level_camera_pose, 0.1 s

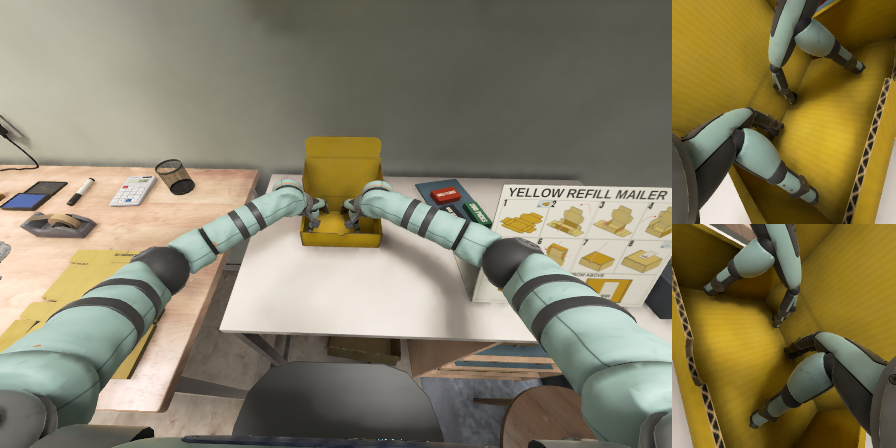R 46 556 471, 1 100 0, -44 1 90, 81, tips 13 -10 103, 18 89 104, 4 89 105. L -57 555 474, 0 100 0, -49 0 -87, 81, tips 13 11 103, 18 -89 104, 3 -89 105. Base. Head 1 47. Camera 574, 0 77 64, 100 0 0
R511639368501600500456501590081t500500500i500500500m500500500 L486639368500600500451500413081t500500500i500500500m500500500 B500500500 E500500

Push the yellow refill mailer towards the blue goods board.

R511639368501600500456501590080m500501500 L486639368500600500451500413080t500499500i500501500 B506500500
